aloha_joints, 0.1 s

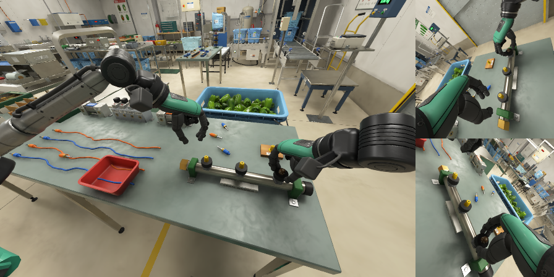R joints 142 54 -131 132 72 -43 50, 454 -101 89, 1 -2 -100, 82 57 -1, 29, tips 16 25 124, 23 69 125, 6 69 125, -10 42 56, -22 42 51. L joints 80 67 -50 125 91 -74 5, 456 155 173, 0 0 -100, -63 77 0, 26, tips 15 -27 125, 24 -67 125, 7 -68 125, -10 -40 66, -21 -39 60. Torso joints 174. Base. Head 15 29. Camera 181 24 425, 72 23 -65, 25 -97 -5
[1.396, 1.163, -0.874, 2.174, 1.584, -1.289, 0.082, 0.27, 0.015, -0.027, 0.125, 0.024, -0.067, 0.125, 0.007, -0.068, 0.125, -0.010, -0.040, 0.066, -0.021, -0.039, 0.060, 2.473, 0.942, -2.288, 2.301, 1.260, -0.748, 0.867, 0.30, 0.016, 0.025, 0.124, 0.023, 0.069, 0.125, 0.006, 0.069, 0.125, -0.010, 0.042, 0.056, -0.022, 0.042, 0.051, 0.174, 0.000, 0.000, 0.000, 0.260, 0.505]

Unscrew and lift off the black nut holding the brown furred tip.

[1.402, 1.159, -0.872, 2.172, 1.585, -1.296, 0.084, 0.27, 0.015, -0.027, 0.125, 0.023, -0.067, 0.125, 0.007, -0.068, 0.125, -0.010, -0.040, 0.065, -0.021, -0.039, 0.060, 2.396, 1.004, -2.235, 2.209, 1.596, -0.660, 0.232, 0.14, 0.016, 0.044, 0.118, 0.022, 0.058, 0.123, 0.005, 0.059, 0.122, -0.011, 0.044, 0.055, -0.022, 0.042, 0.051, 0.173, 0.000, 0.000, 0.000, 0.260, 0.503]
